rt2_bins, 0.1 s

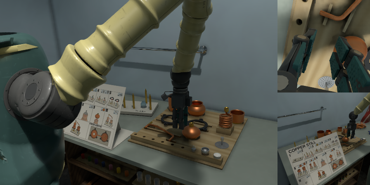R 628 -312 876, 0 1 -100, 99 11 0, 36. Camera -267 -781 1397, 74 58 -34, 60 -80 -6

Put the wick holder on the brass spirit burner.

0 118 112 124 128 128 126 173
